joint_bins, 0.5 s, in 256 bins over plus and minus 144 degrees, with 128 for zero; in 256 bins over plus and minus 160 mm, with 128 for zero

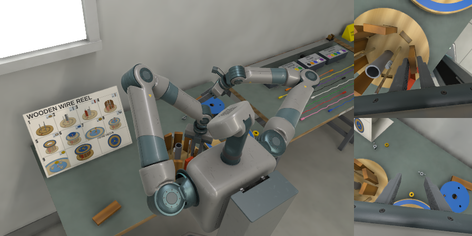R joints 115 69 -100 135 -96 65 -140, 538 -266 1099, 50 29 -82, 50 -87 0, 58. L joints 122 -8 -112 123 107 -53 67, 331 -104 970, -1 1 -100, -78 -63 0, 22. Torso joints 699. Base. Camera -363 559 2115, 57 -43 -69, -54 -84 8

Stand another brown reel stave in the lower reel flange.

128 123 129 130 129 129 140 115 132 135 134 128 137 121 121 43 127 128 128 128
